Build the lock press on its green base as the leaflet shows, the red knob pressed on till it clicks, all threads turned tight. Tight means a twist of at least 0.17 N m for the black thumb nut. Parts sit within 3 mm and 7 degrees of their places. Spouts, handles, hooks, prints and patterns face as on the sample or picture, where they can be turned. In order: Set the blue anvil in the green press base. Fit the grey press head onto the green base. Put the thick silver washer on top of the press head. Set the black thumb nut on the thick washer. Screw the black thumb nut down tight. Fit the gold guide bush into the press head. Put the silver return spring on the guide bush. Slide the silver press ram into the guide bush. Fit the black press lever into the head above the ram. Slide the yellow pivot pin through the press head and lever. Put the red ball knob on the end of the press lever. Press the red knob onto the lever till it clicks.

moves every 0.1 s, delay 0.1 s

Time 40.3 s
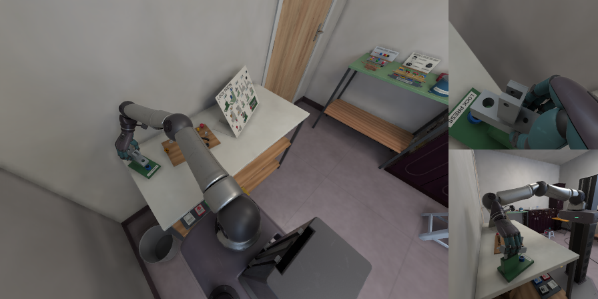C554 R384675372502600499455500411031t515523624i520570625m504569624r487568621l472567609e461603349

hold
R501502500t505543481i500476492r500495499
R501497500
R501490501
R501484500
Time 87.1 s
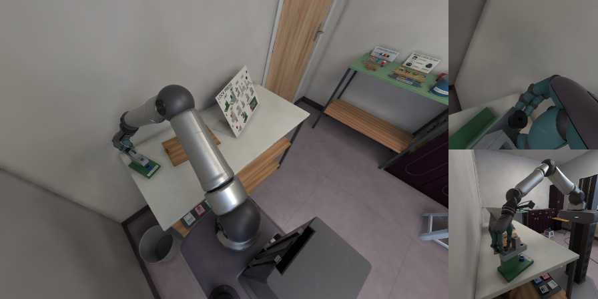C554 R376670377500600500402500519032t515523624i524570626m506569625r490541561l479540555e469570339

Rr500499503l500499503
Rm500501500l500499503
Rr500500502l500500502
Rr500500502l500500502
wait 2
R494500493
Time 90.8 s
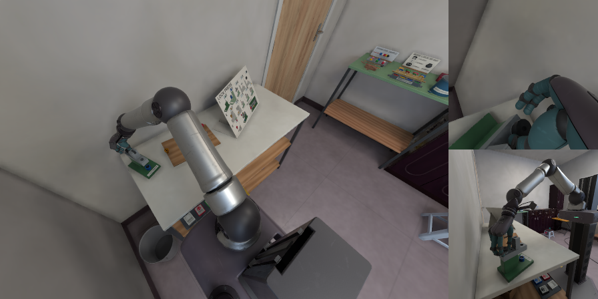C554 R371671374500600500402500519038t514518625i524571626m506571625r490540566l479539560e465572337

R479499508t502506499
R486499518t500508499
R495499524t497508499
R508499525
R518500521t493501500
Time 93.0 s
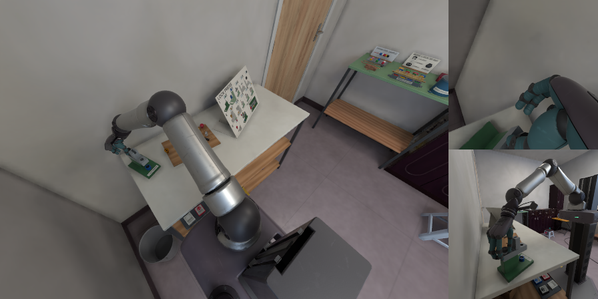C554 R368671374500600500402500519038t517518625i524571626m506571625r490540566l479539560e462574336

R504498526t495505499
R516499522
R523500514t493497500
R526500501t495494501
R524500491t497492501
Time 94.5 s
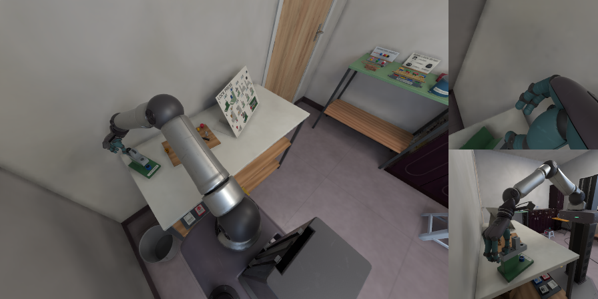C554 R365671378500600500402500519031t520525624i524571626m506571625r490540566l479539560e461578338

R522500516t493499500
R526500505t494495501
R525500493t496492501
R519500483t499491501
R507499478t501495501
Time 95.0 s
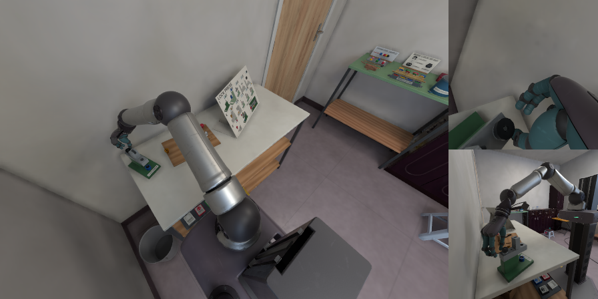C554 R373671381500600500402500519031t512525624i524571626m506571625r490540566l479539560e467573339

R497500478t503497501
R487499483t503500500
R480499490t503502500
R478499501
R480499511t502507499e483517498
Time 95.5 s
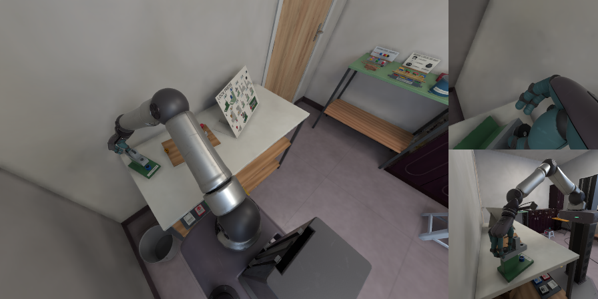C554 R369671374500600500402500519039t515517625i524571626m506571625r490540566l479539560e462573336

R489499521t500508499e489517503
R499499525t497507499
R512499524t495504499
R521500518t493500500
R526500507t494496501
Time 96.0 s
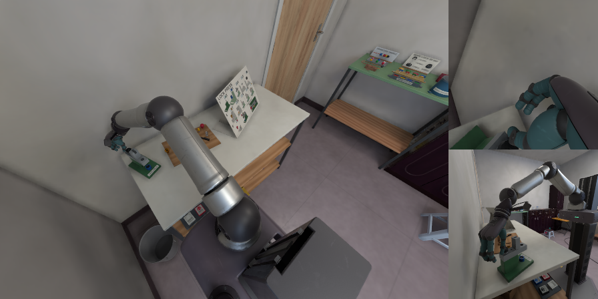C554 R367671381500600500402500519026t518530623i524571626m506571625r490540566l479539560e462577338

R526501496t496492501
R519500485t498491501
R510499479t500493501
R498499478
R489499481t503499501
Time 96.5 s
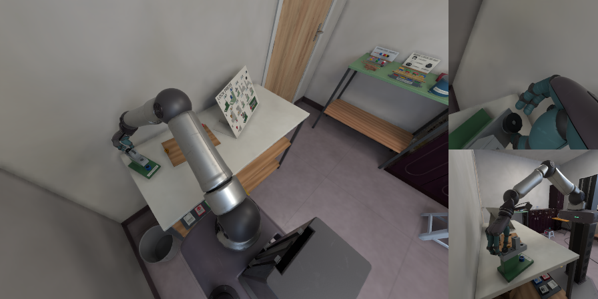C554 R374672378500600500402500519035t512521624i524571626m506571625r490540566l479539560e466572338

R481499490
R479499499t503504500
R480499509t503507499
R486499518t500509499
R497499524t498508498
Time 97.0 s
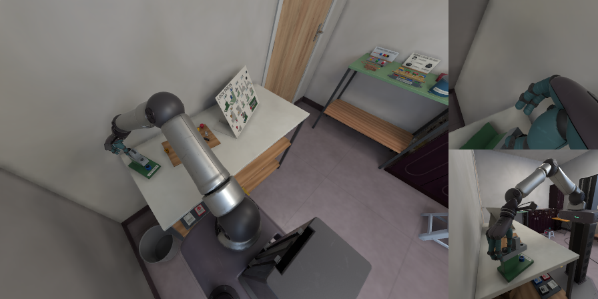C554 R367672375500600499402500519039t518517625i524571626m506571625r490540566l479539560e461574336

R509499525t495505499
R519500519t493501499
R525501511t493496500
R525501498t495493501
R522500487t498491502
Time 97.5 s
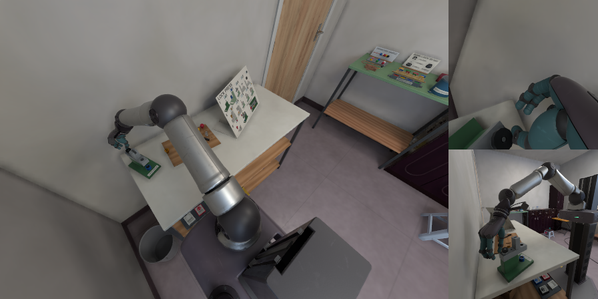C554 R371672383500600500402500519027t513529623i524571626m506571625r490540566l479539560e464576339

R512499480t500494501
R502499477t501495501
R490499481t503499501
R482499487
R479499498t503503500
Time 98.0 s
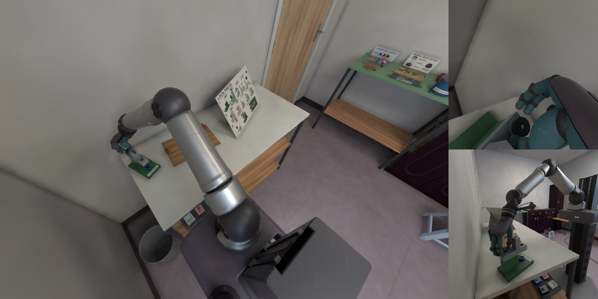C554 R373672375500600500402500519037t512519625i524571626m506571625r490540566l479539560e465572337

R479499507t503506499
R485499517t501508499
R495500523t498509499
R507499525t495506499
R517500522t493502499
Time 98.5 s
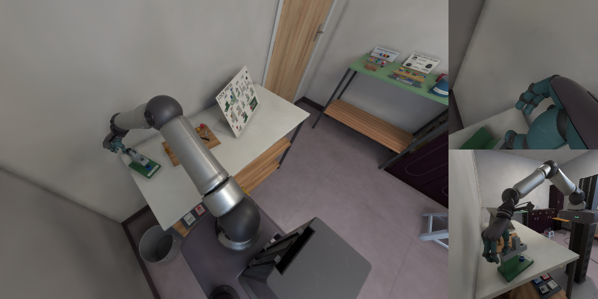C554 R365672379500600500402500519030t521526624i524571626m506571625r490540566l479539560e460578338

R524500512t493497500
R527501500t494494501
R524500488t497493501
R519499481t499494501
R512499485t502496501
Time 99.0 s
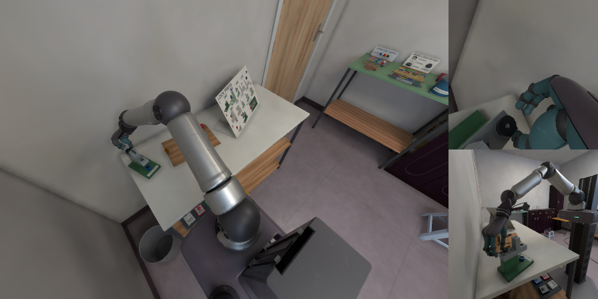C554 R374672380500600500402500519032t512524624i524571626m506571625r490540566l479539560e467573339

R506499492t503498501
R502499498t503500500
hold
hold
Rt500505500i500494500m500495500
hold
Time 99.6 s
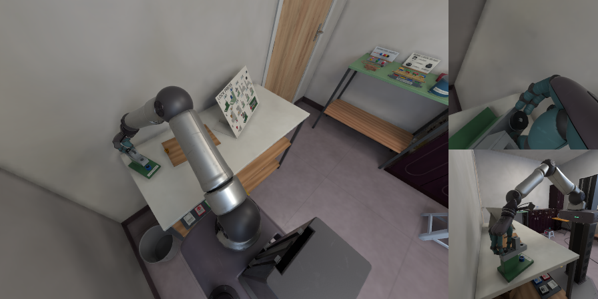C554 R376672377500600500402500519034t515522624i524571626m506571625r490540566l479539560e467571338

Rt500505500i500493500m500495500
Rt500504500i500493500m500495500
Rt501500500i500493500m500495500
Rt500499500i499499499m500495500
Rt500502500i499497499m500499500
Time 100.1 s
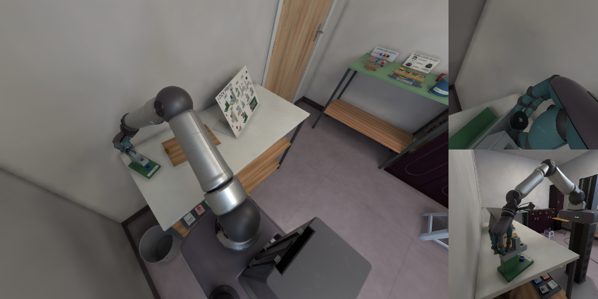C554 R376672377500600500402500519022t515526625i525563627m506564626r490540566l479539560e467571338

Rt501519495i498489496m500493497r500500499l500500499
Rt504534487i497481493m499486493r500500497l501500497
Rt504533487i497481493
Ri497480493m499486493r500500497l501501497
Rr500500497l501500497
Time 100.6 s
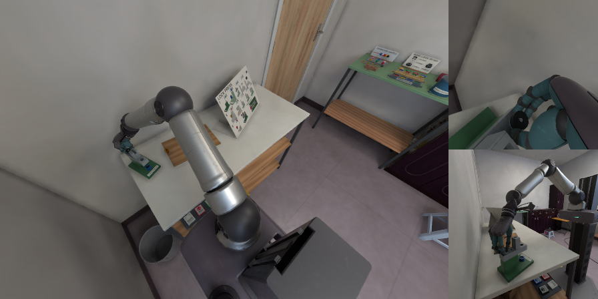C554 R376672377500600500402500519018t514529624i524562626m506562625r491540563l479539557e468571338

R501499500500502500500
R501499499500509500500r500500497l500500498
R501499499500518500500
R501499499500527500500t506531488i494481493r499500497l500500498
R501500499500534500500t508533486i494481492m499485493r499501498l500501498
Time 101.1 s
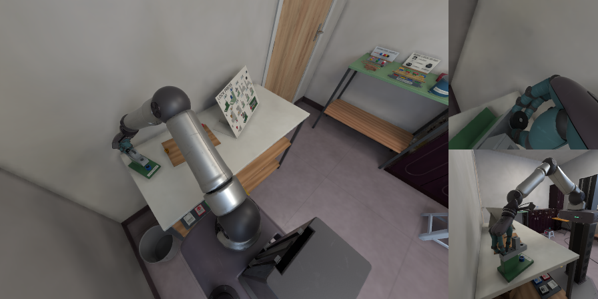C554 R376672377500600500405500532017t512529624i527561626m506562625r491540559l479539554e463568332

R502500499500539499500t509537483i494479491m499483492
R502500500500542499500t509541480i495476490m499481491r500501499l500501499
R502500500501545499500t510542479i495475489m500481490r500501499l500501499
R502500501501547500500r500501499
R501499500501549499500i494474488m502484491l500501499
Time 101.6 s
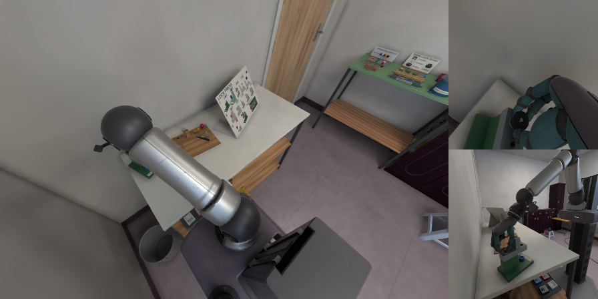C554 R376672378500600498439501579014t509531623i527561626m504559624r490541557l478541552e440569301

R500498500501549499500t515540479r500501499
R500498499501549499500
R500498499501549499500t519540479r500501499
R501498499501548499500
R501498499501546499500t522540479
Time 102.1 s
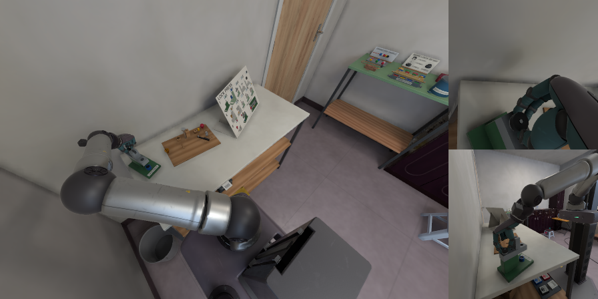C554 R376672378500600499507501600013t504532622i524560626m506559624r490542556l478542551e427591284

R497498498501543500500t522537480i496475488m499488494
R497498499500540500500t511532483i497477490m499490496
R500500499499535499500t504523487i497482492
R501501498499530500500t503521488m499491496
R501502497499519500500t503522487i494482492m498491496
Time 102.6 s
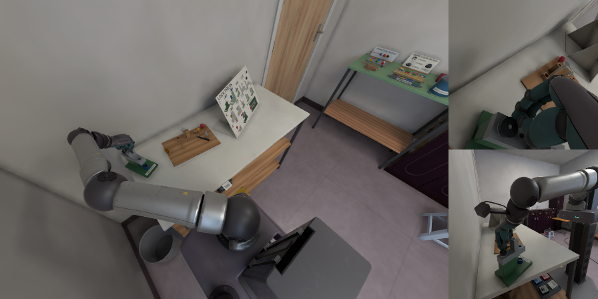C554 R376671378500600500563500578000t518551618i524550623m507547619r490543556l478542551e426606297

R501502497499510500500t503523486i494481491m498491496
Rt503524485i493479490m498490495
Rt504525485i493479490m498490495
hold
R502499500500500500500t504525484m499490495
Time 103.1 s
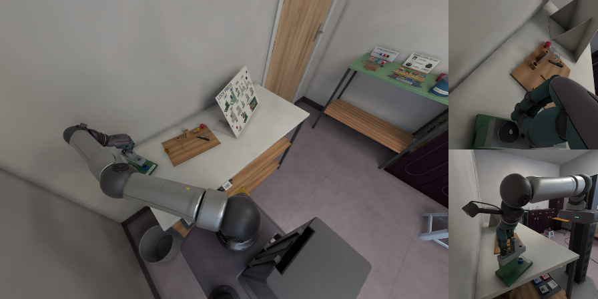C554 R376671378501600500572500569000t517551619i525550625m506545620r490543556l478542551e426608302

Rt503525482i493480490m498490494
Ri494481490
Rt503524483i495482491m498495498
Rt503523483
Rt503522483m498497500
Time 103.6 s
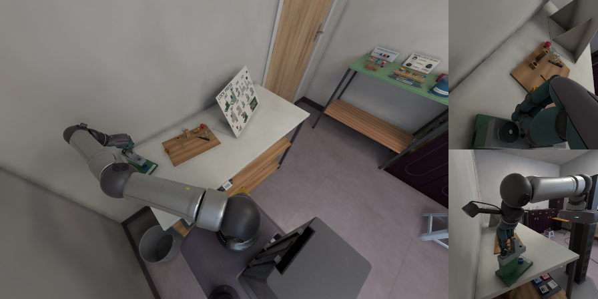C554 R376671378501600500572500569000t515552618i523550625m505539617r490543556l478542551e427608302

Rt501512489i501490496m498504503r500499502l500499501
Rt498488499i505511503m499519508r500498506l501498506
Rt498471504i506523504m498531511r500497507l501498505
Rt497468505i502523504m496529510r500499508
Rt498477505i501515502m499519504r500500506l500500502
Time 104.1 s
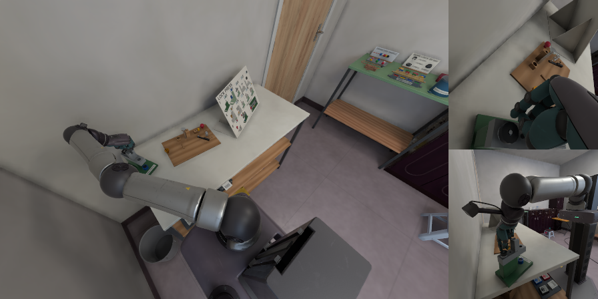C554 R376671378501600500572499569007t514540618i528565629m503559625r490540562l479539556e427608302

R499501497t500480505i499507500m500508500
Rt502480506i498503499m501504500l500500502
Rt502478506m502501499
Rt503477507i498500499l500500502
Rt504477506i499498498m502500499
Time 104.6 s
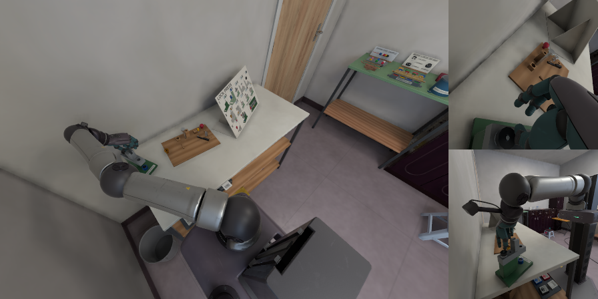C554 R377670379501600500572499569025t513534620i526575628m503571626r490541566l478539558e426608302

Rt505477506i499497498m502500500
Rt506476505
Rt506475504i499499499m501500500
Rt507473504i499499499m501500499
Rt507471503
